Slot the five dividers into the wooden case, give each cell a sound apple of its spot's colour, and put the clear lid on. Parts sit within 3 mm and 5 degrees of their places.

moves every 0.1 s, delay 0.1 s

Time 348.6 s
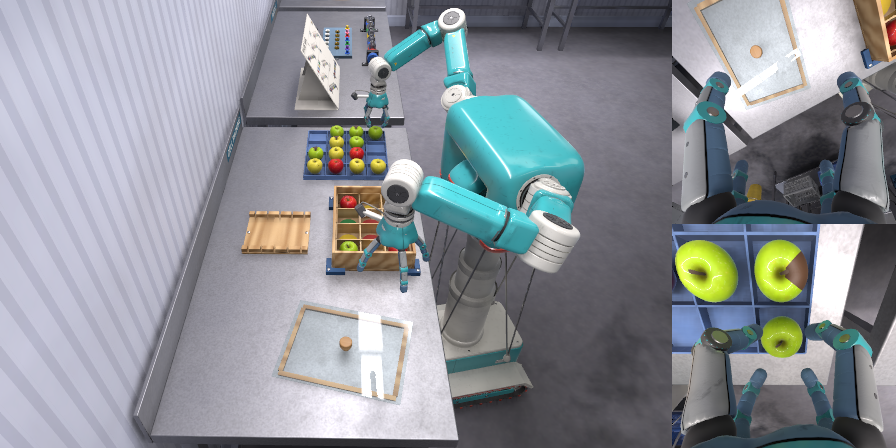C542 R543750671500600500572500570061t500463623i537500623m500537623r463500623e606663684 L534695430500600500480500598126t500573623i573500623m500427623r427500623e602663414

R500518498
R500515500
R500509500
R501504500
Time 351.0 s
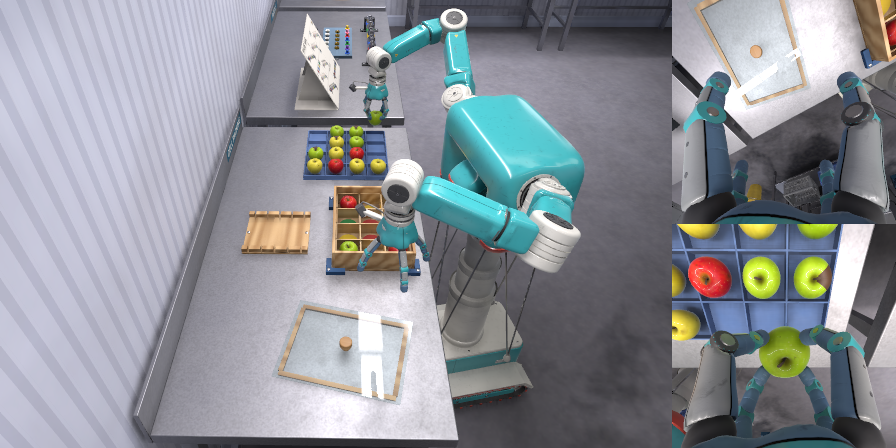C542 R540734656501600501572498570047t500471623i530500623m500532623r470500623e605663684 L534695430500600499480500598126t500573623i573500623m500427623r427500623e602663414

R491498444500500499500
R491499444
R493499444500500499500
R496499444
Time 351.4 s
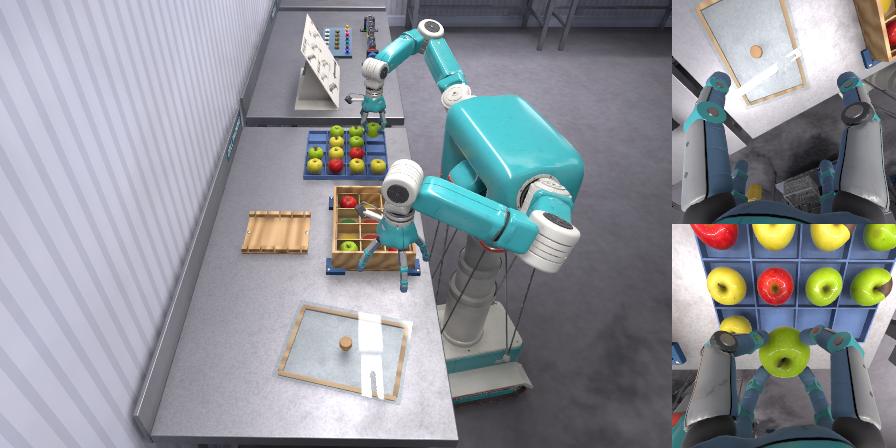C542 R536734632502600502571497570047t500471623i530500623m500532623r470500623e585673686 L534695430500600499480500598126t500573623i573500623m500427623r427500623e602663414

R499499444500500499500e439525478
R502499444
R505498444501501499500
R508499444
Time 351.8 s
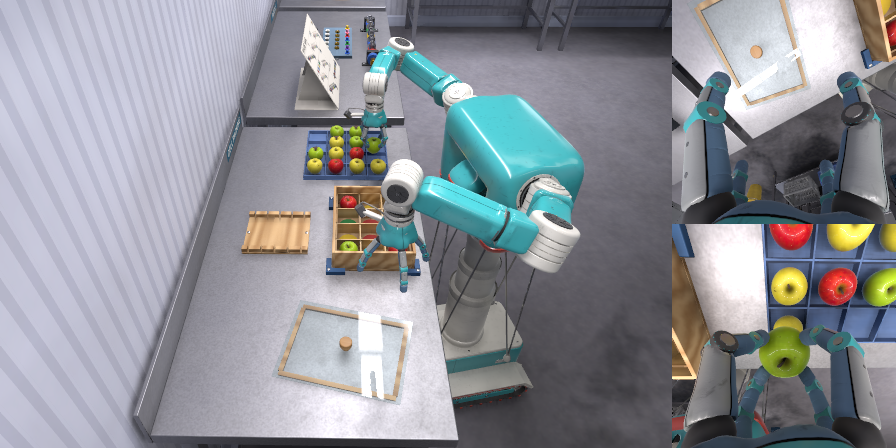C542 R536734608503600503571496570047t500471623i530500623m500531623r470500623e559684677 L534695430500600499480500598126t500573623i573500623m500427623r427500623e602663414

R511499444500500499500
R514499445
R516499446500500499500
R516499446e471499442
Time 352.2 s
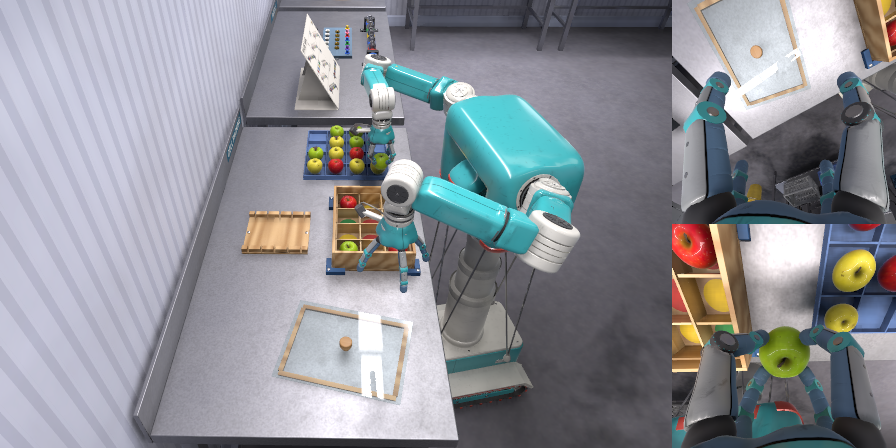C542 R541734583504600504571494570047t500471623i530500623m500531623r470500623e538690656 L534695430500600499480500598126t500573623i573500623m500427623r427500623e602663414

R516501446501500499500
R516506450
R512517464
R507524480
